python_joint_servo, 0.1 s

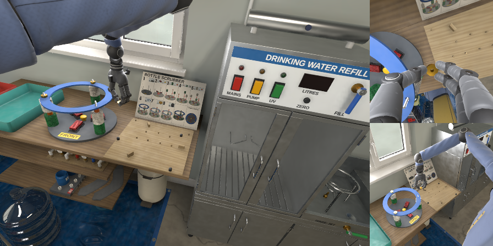R joints 105 40 -125 95 -64 9 -93, 803 -318 208, 0 -1 -100, -55 -84 1, 17, tips 0 -22 176, 15 18 178, -15 18 178. Torso joints 849. Base. Camera -155 -596 760, 82 -8 -57, -1 -99 11
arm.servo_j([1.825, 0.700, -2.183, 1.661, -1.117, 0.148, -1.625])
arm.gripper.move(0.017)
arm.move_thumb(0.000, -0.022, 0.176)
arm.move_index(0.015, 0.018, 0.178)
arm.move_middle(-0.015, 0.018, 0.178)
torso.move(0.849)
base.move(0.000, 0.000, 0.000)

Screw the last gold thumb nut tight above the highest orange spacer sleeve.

arm.servo_j([1.853, 0.698, -2.187, 1.697, -1.121, 0.164, -1.750])
arm.gripper.move(0.003)
arm.move_thumb(0.000, -0.014, 0.173)
arm.move_index(0.015, 0.012, 0.175)
arm.move_middle(-0.015, 0.012, 0.176)
